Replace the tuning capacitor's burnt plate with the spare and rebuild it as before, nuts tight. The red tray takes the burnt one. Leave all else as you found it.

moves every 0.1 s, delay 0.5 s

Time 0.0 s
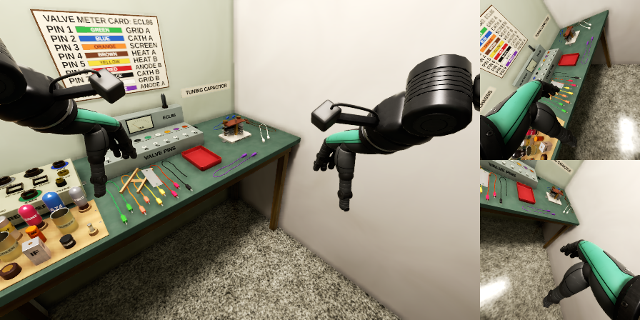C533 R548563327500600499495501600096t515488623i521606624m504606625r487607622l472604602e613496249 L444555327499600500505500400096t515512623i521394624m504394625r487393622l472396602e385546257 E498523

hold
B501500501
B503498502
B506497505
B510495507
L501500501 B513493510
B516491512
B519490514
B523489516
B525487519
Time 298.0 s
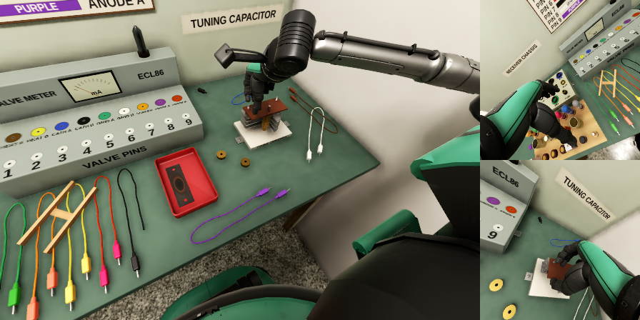C555 R515583351500600501483499599031t515523624i523569625m506569625r490540566l479539559e605535305 L389548243499600500546500411096t515512623i521394624m504394625r487393622l472396602e418517141 E472547

R479530480500515500500e462519514
R483529484500512500500e469518509
R489526489499508500500e480516504
R494519494499505500500e489510501
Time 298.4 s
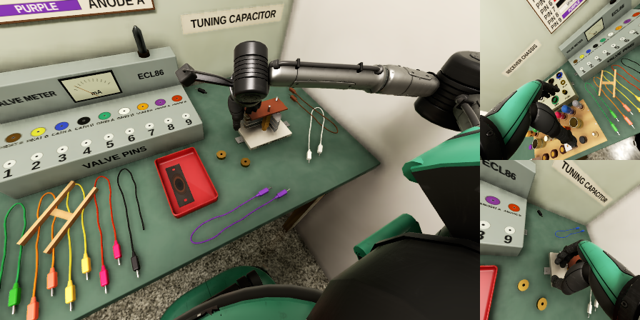C555 R506590341499600500508500600020t516530623i523566624m506565624r490540565l479539558e592541315 L389548243499600500546500411096t515512623i521394624m504394625r487393622l472396602e418517141 E472547

R498513498
R500507500
hold
hold
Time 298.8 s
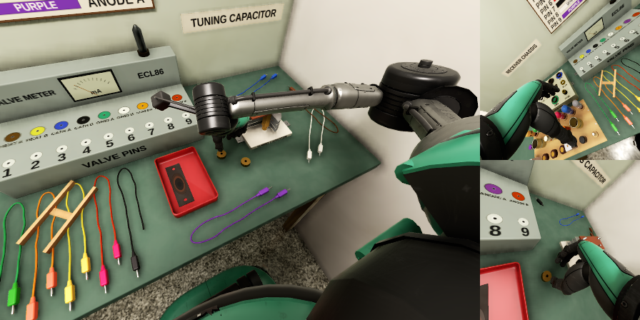C555 R498601334499600500527500596029t515525624i523569625m506569625r490540566l478539560e578548320 L389547243499600500546500411096t515512623i521394624m504394625r487393622l472396602e418517141 E472547

hold
R500503499
R500506499
R500510499
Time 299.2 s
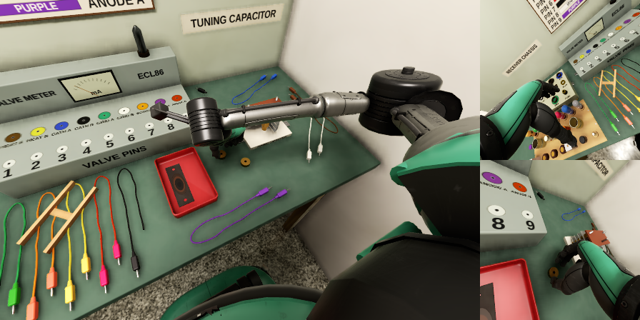C555 R497606333499600500530501595029t515525624i523569625m506569625r490540566l478539560e574551320 L389547243499600500546500411096t515512623i521394624m504394625r487393622l472396602e418517141 E472547

R500510500t500503500i500498500m500498500
R500509500t500506500i500496500m500496500
R501506500m500496500
Rt500505500i500496500m500496500
Rt500499500i500496500m500501500
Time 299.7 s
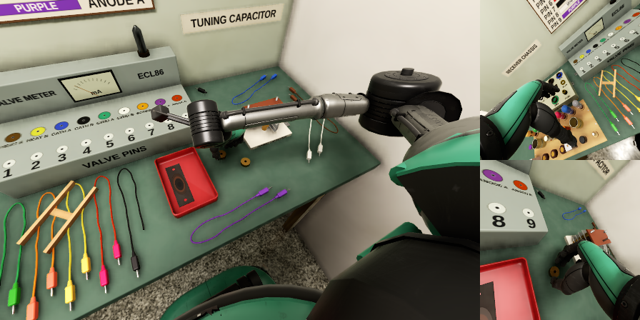C555 R497607333499600499530501595029t515525624i523569625m506569625r490540566l478539560e575552320 L389547243499600500546500411096t515512623i521394624m504394625r487393622l472396602e418517141 E472547

R500500500t500501499i500501500m500499500
Rt500507498i500499499m500497499r500500499l501500499
Rt501512497i500497499m500495498r500500497l501500497
Rt500509498i500497499m500496499
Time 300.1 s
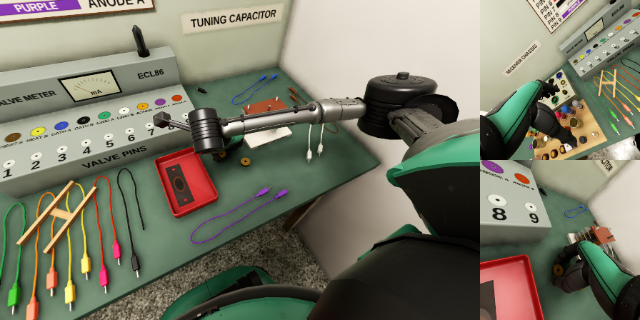C555 R497611332499600499530501595022t515529625i523566625m506566625r490540566l478539560e574553320 L389547243499600500546500411096t515512623i521394624m504394625r487393622l472396602e418517141 E472547

Rt500509498i499496499r500500497
Rm500495498r500500497l500500498
Ri499496499r500500497l500500498
Rr500500497l500500498
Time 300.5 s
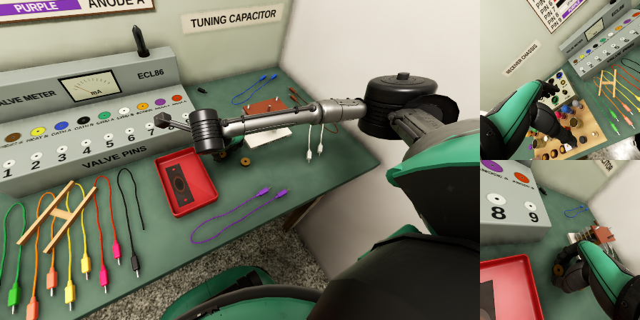C555 R497611332499600499530501595021t515529624i523565625m506565625r490540566l479539560e575553320 L389547243499600500546500411096t515512623i521394624m504394625r487393622l472396602e418517141 E472547

Rt501510497r500500497l501501498
Rl501501498
Ri500495499r500501497l500501498
R500500500t500510497l500500498
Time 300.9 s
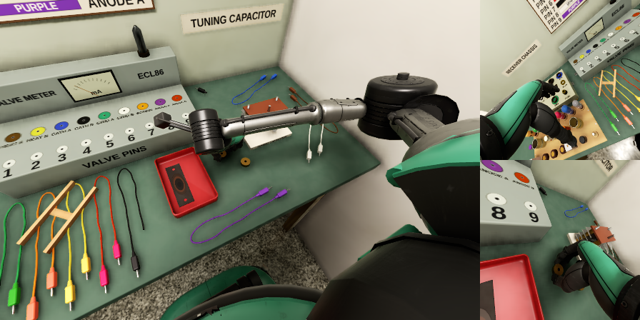C555 R497611332499600499530501595019t515531624i523565625m506565625r490540562l479539557e575553320 L389547243499600500546500411096t515512623i521394624m504394625r487393622l472396602e418517141 E472547

R500499500m500494498l500501498
R500495500t500511497r499501499l500501499
R500489500501499500500
R501481501501494500500r499502499l500501499
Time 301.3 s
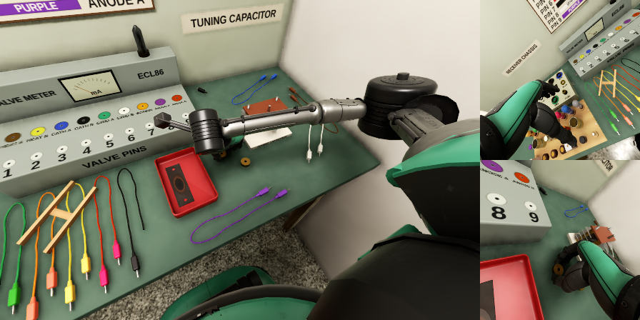C555 R497611332499600499530501595018t516531624i523565625m506565625r491540559l479540553e575553320 L389547243499600500546500411096t515512623i521394624m504394625r487393622l472396602e418517141 E472547

R502475503500487500500
R504473506499476500500t501512497i499494499
R506476509500467500500e538475489
R507479511500462500500m500493498
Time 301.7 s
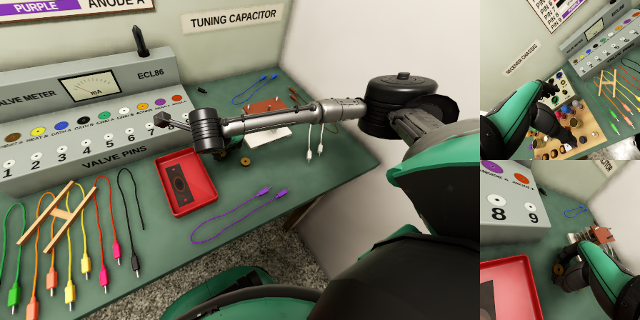C555 R497610332499600500530501595018t516531624i524565625m506565625r490541557l479541551e575553320 L389547243499600500546500411096t515512623i521394624m504394625r487393622l472396602e418517141 E472547

R508482510500461500500i499494498
R508485510500460501500
R507487511500459501500
R507488511500459501500
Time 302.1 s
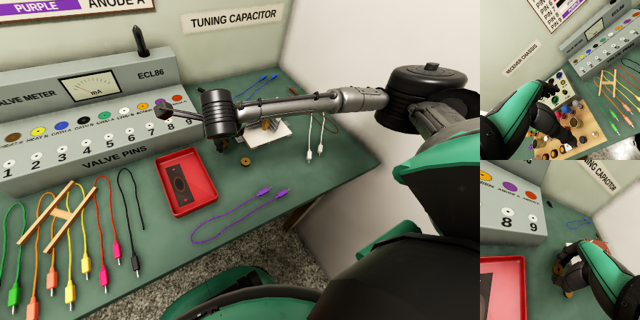C555 R498601334500600500507501600018t516531624i524564625m506565625r490543556l478542551e580548319 L389547243499600500546500411096t515512623i521394624m504394625r487393622l472396602e418517141 E472547

R507489512500460501500
R508490512500460501500
R508491512500460500500
R507491512500460500500
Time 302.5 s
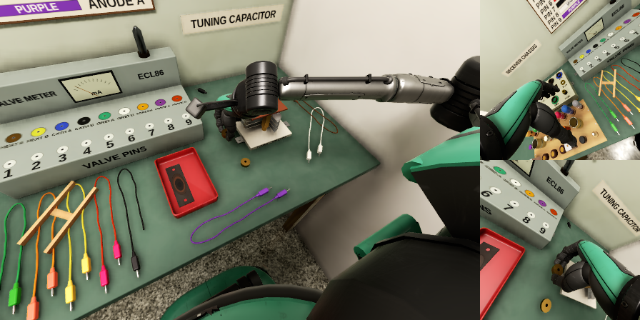C555 R501594338500600500454500589018t516531624i524564625m507565625r490543556l478542551e597540312 L389548243499600500546500411096t515512623i521394624m504394625r487393622l472396602e418517141 E472547

R506492511500460500500
R507493511500459501500
R507494510500459500500e482503516
R507494510500459500500e477503519
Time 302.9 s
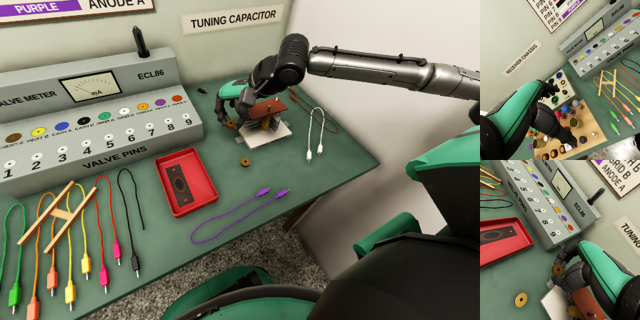C555 R504590343500600500413500550018t516531624i524564625m507565625r490543556l478542551e605536305 L389548243499600500546500411096t515512623i521394624m504394625r487393622l472396602e418517141 E472547

R506495510500459500500e473502521
R506495511500459500500
R507496511500460500500
R507496511500460500500
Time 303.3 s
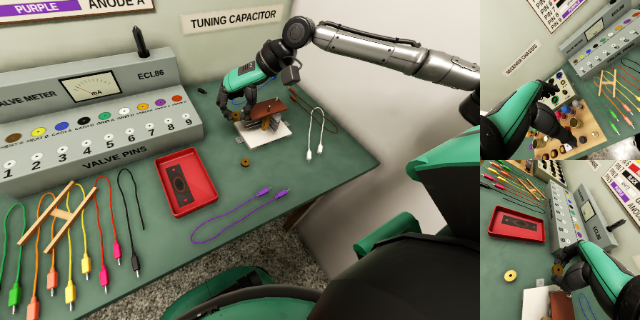C555 R506587347500600500400500497018t516531624i524564625m507565625r490543556l478542551e603536307 L389548243499600500546500411096t515512623i521394624m504394625r487393622l472396602e418517141 E472547

R507497510501459499500
R507497510501459499500
R507498511501460499500e462495514
R506499511501462499500
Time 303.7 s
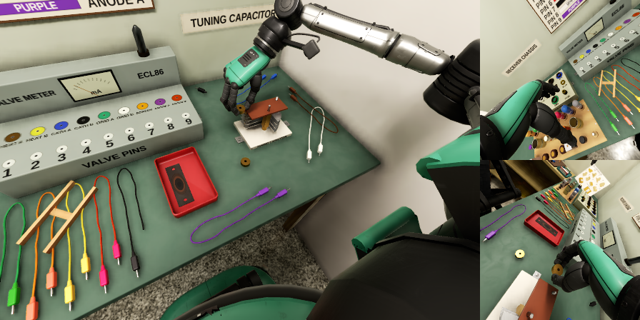C555 R509585352499600499417499444018t516531624i524564625m507565625r490543556l478542551e593537314 L389547243499600500546500411096t515512623i521394624m504394625r487393622l472396602e418517141 E472547

R506500509501465499500e471492508
R505503507501472499500e478491506
R505503506501480499500e484490505
R503503504501487499500e490493502
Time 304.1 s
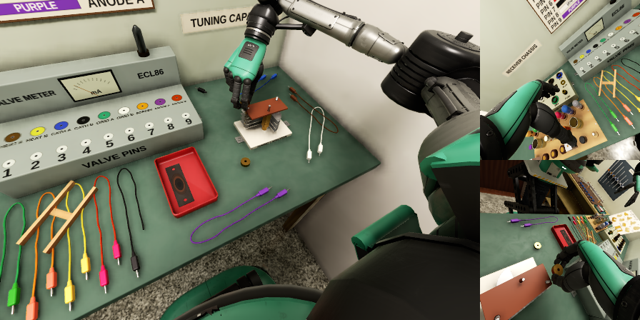C555 R512583356499600499460499408018t516531624i524564625m507565625r490543556l478542551e579538321 L389547243499600500546500411096t515512623i521394624m504394625r487393622l472396602e418517141 E472547

R502503502500492499500e493496501
R501503501
hold
hold
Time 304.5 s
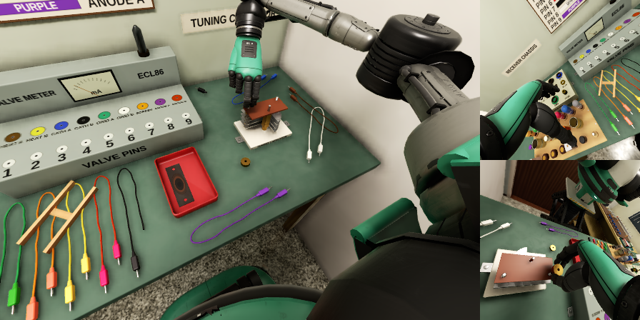C555 R514584360499600500503500400018t516531624i524564625m507565625r490543556l478542551e567535325 L389547243499600500546500411096t515512623i521394624m504394625r487393622l472396602e418517141 E472547

hold
R500501500501500500500
R499503500
R499504501e499496500
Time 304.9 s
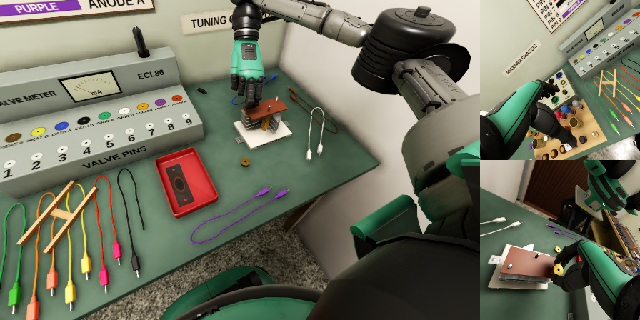C555 R515585361500600500513500401018t516531624i524564625m507565625r490543556l478542551e564534326 L389548243499600500546500411096t515512623i521394624m504394625r487393622l472396602e418517141 E472547

R500504500e498494501
R500503500
R500503500
R500503500
hold
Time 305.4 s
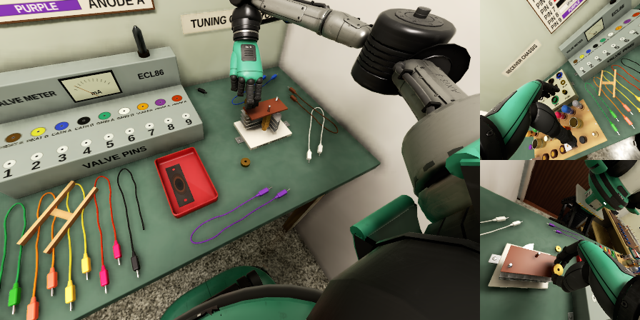C555 R514586361500600500513500401018t516531624i524564625m507565625r490543556l478542551e564534326 L389548243499600500546500411096t515512623i521394624m504394625r487393622l472396602e418517141 E472547

R500501500
R500501500
hold
R500500500
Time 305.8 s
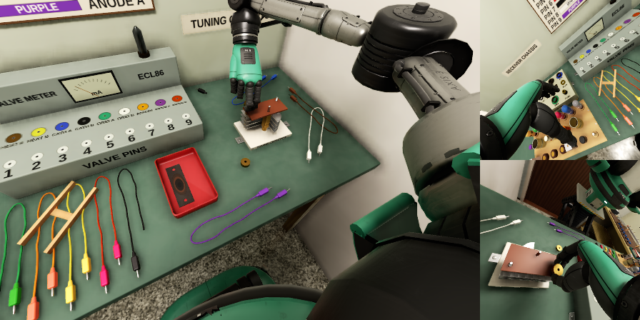C555 R514588361500600500513500401018t516531624i524564625m507565625r490543556l478542551e564533326 L389548243499600500546500411096t515512623i521394624m504394625r487393622l472396602e418517141 E472547

hold
hold
R500500499500514500500
R500501499500531500500
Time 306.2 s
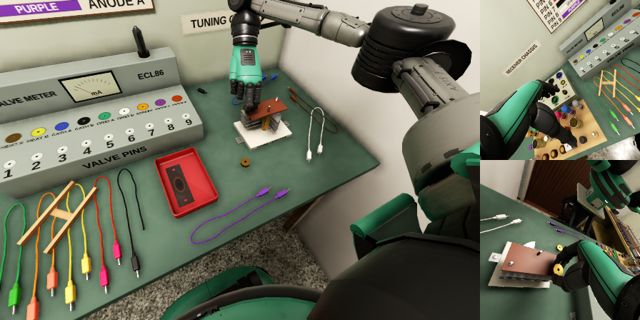C555 R514589361500600500513500401018t516531624i524564625m507565625r490543556l478542551e564533326 L389548243499600500546500411096t515512623i521394624m504394625r487393622l472396602e418517141 E472547

R500501499500546501500t501511497m499494498e535503493
R501501499500555501500
R501501499499561501500i498496499m500495498
R500500499499563501500e556498475
R500501499500563501500m500495498
R500501499500563501500t501513496i499495498
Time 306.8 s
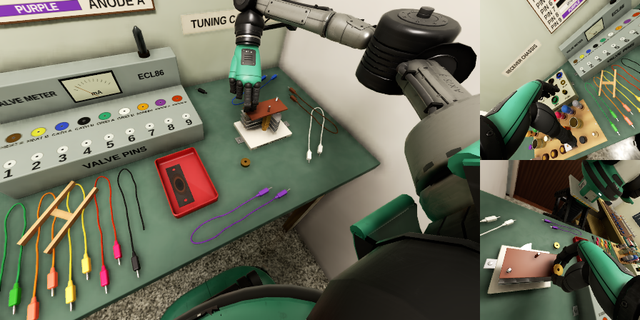C555 R515589361500600501494501400018t516531624i524564625m507564625r490543556l478542551e567534325 L389548243499600500546500411096t515512623i521394624m504394625r487393622l472396602e418517141 E472547

R500501499500559501500
R500500499500554501500
R499500499500549501500
R499500499500547501500
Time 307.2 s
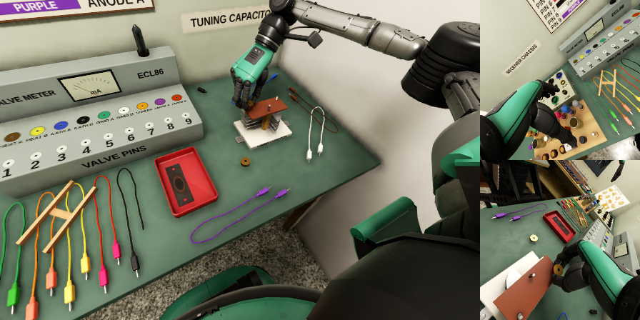C555 R515589360501600500424500435018t516530624i523564625m506564625r490543556l478542551e587534318 L389547243499600500546500411096t515512623i521394624m504394625r487393622l472396602e418517141 E472547

R499500499500546501500
R499500500500546500500
R499500500500548500500e495496506
R499500500500550500500
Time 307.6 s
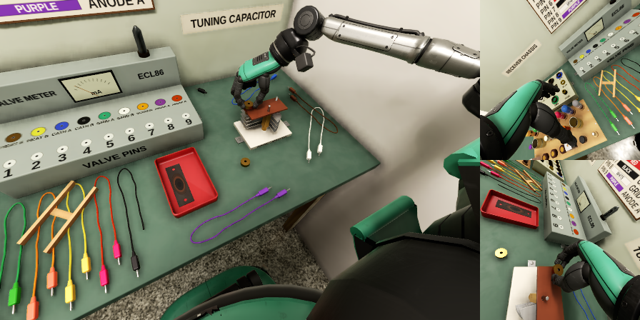C555 R515589360501600499401501511018t516531624i523564625m506564625r490543556l478542551e603533307 L389547243499600500546500411096t515512623i521394624m504394625r487393622l472396602e418517141 E472547

R499500500500555500500
R499500501499561500500
R499500501499564499500m500493497
R499500501500564499500e447499534
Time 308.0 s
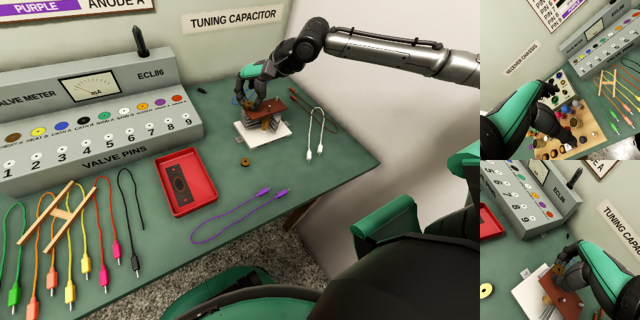C555 R514589360500600499427500568018t515531624i523564625m506565625r490543556l478542551e607532303 L389547243499600500546500411096t515512623i521394624m504394625r487393622l472396602e418517141 E472547

R500500501500564498500
R500500500499564498500e446500524
R500501500498563499500e447490519
R500500500498560499500t501509498i500496500m500496499e453477513
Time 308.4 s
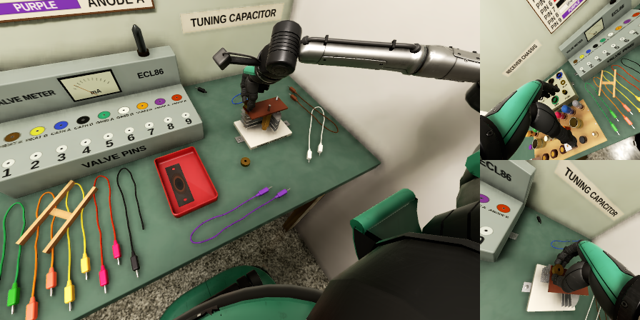C555 R514589360498600499493500600018t515531624i523564625m506565625r490543556l478542551e600531310 L389547243499600500546500411096t515512623i521394624m504394625r487393622l472396602e418517141 E472547

R501499500499553499500t500502500i500499500m500499500e462480508
R501499500499538499500t500499500i500501500m500501500
R501500499499507499500t500499500m500501500
R501500499499477499500t500498500i500502500m500502500
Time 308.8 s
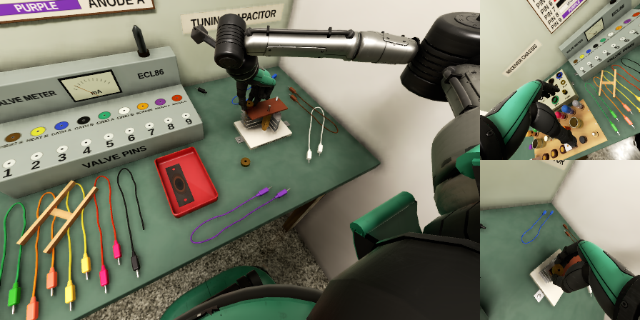C555 R514589360498600501572501569018t515531624i523564624m506565625r490543556l478542551e580532322 L389547243499600500546500411096t515512623i521394624m504394625r487393622l472396602e418517141 E472547

R500499499500455500500t500498500i500502500m500502500e525490494
R500499499500445500500
R501499499500439500500t500498500i499500500
R501499499500438500500t500498500i500499500r500498503l500499501e550499481
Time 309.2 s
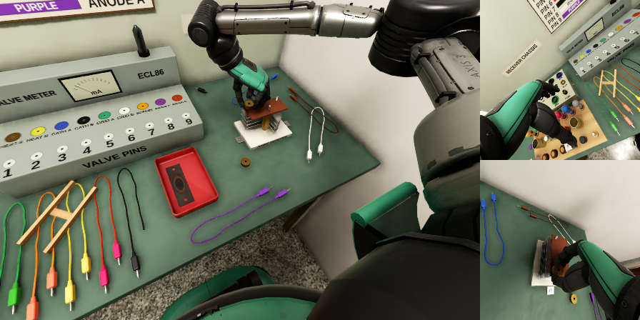C555 R515589361499600501600501505020t515530625i523565625m506566625r490543556l478542551e565526325 L389547243499600500546500411096t515512623i521394624m504394625r487393622l472396602e418517141 E472547

R501500499500437500500t500498500i500501500r500498506l501498505
R500500499501437500500m500501500r500499505l500498504e552505471
R501499500501437500500r500500503
R501499500500438501500r500500502l501498503
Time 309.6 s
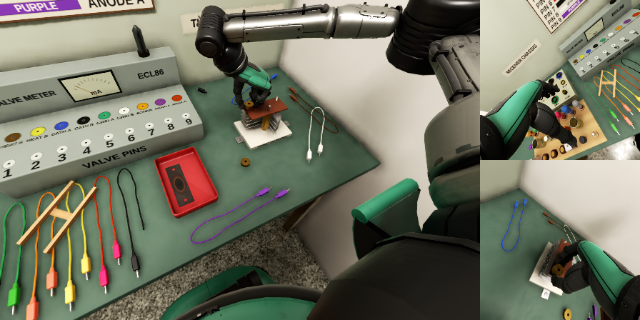C555 R514589360500600500585500552025t515527624i523567625m506568625r490543556l478542551e573523323 L389547243499600500546500411096t515512623i521394624m504394625r487393622l472396602e418517141 E472547

R502499501500444501500r500500502
R502500501500450501500r500500502l501499503
R501500502500454501500r500500502
R501500502500456501500r500500502
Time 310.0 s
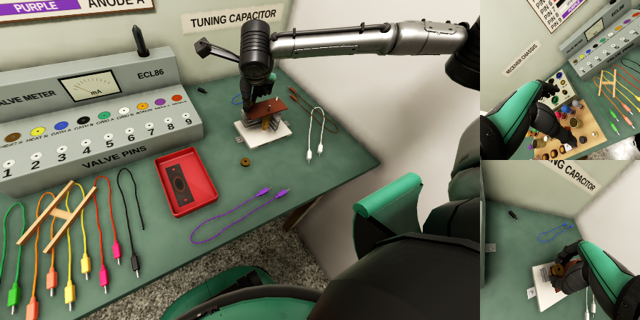C555 R515589360500600499515501599027t515525624i523568625m506568625r490541561l478540554e593524314 L389547243499600500546500411096t515512623i521394624m504394625r487393622l472396602e418517141 E472547

R500499502500457501500r500500502l500500501e497496504
R500499501500456501500
R500499502500453500500l500501501
R501500501500451500500e478506520
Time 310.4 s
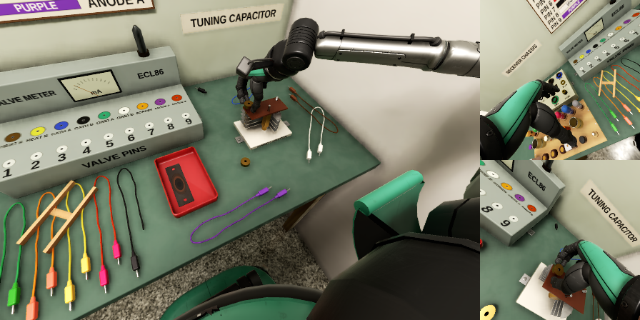C555 R515589359501600500440501580028t515525624i523568625m506569625r490541563l479538557e606528304 L389547243499600500546500411096t515512623i521394624m504394625r487393622l472396602e418517141 E472547

R500500501500446500500
R500500500500441500500
R498499500500437500500
R499499500500436500500e444501528
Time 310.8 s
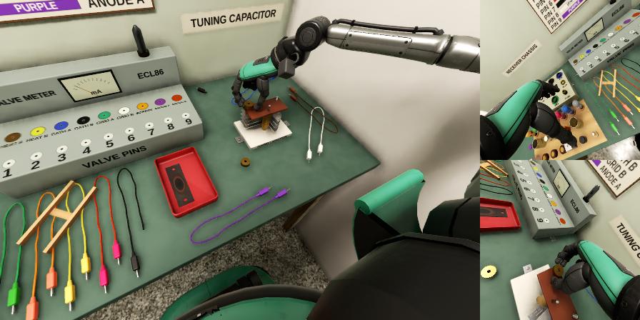C555 R515589360500600500405500531028t515525624i523568625m506569625r490541565l479538559e605527305 L389547243499600500546500411096t515512623i521394624m504394625r487393622l472396602e418517141 E472547

R499500500500437499500
R499499500500439499500t500503500m500499501e445495517
R500501500500447498500t500505500i501497501m500496501
R500499501501457498500t500505500m500495500
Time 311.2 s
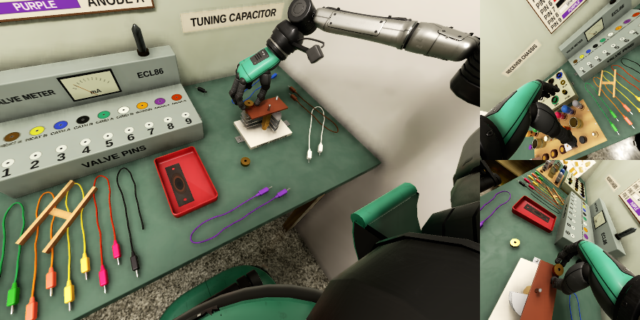C555 R515589360500600500409500459028t515525624i523568625m506569625r490541566l479539559e594529314 L389547243499600500546500411096t515512623i521394624m504394625r487393622l472396602e418517141 E472547

R501499501501473499500t500499500i500496501m500495500
R501499500t500503499i500499499m500499499
Rt500508498i499498499m500498499r500500498l500500499
Rt501513497i499496498m500496498r500500497l501500497
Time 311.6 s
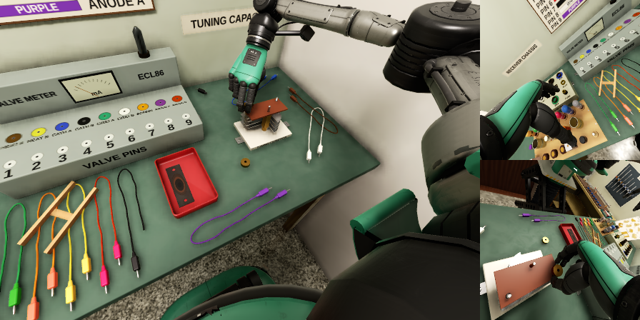C555 R514589360499600499472499404028t515526624i523568625m506569625r490541566l479539559e572530324 L389548243499600500546500411096t515512623i521394624m504394625r487393622l472396602e418517141 E472547

R500499500500500499500
Rt501512497m500495498r500500497l501501497
Ri500496499r500500497
R501499500500507500500t501513496i499494499m500494498l500500498
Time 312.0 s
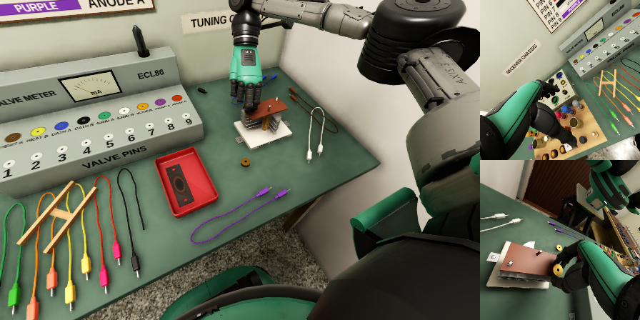C555 R514589360499600499513500401022t515527625i524565626m506564626r490541566l479539559e564529326 L389548243499600500546500411096t515512623i521394624m504394625r487393622l472396602e418517141 E472547

R501500500500521500500r500500497l500500498e513499498
R501500499500536500500l500500498
R501500499501549500500e540500491
R501500499500558501500m499494498r500501497l500501498
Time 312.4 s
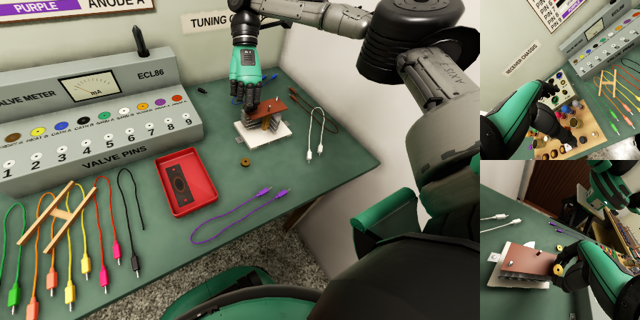C555 R514589360500600499513499401019t515530624i523564625m506564625r490541563l479540556e563529326 L389547243499600500546500411096t515512623i521394624m504394625r487393622l472396602e418517141 E472547

R501500499500562501500e556498479
R501500499500563501500
R500500499500564501500
R500500499500562501500t503513497r500501499l500501499
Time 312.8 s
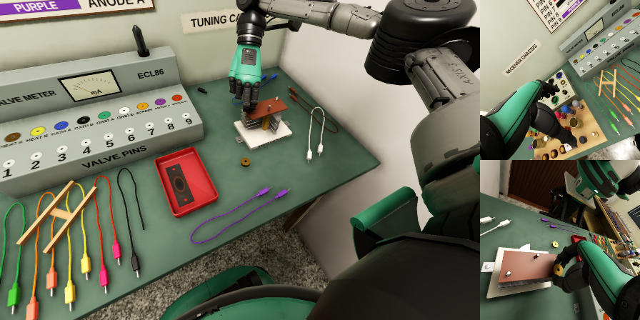C555 R515589361500600500488500401018t514530624i523564625m507563625r490541559l479540554e568529325 L389547243499600500546500411096t515512623i521394624m504394625r487393622l472396602e418517141 E472547

R500500499500556501500e538497471
R500500499500551501500
R500500499500547501500
R499500499501545501500
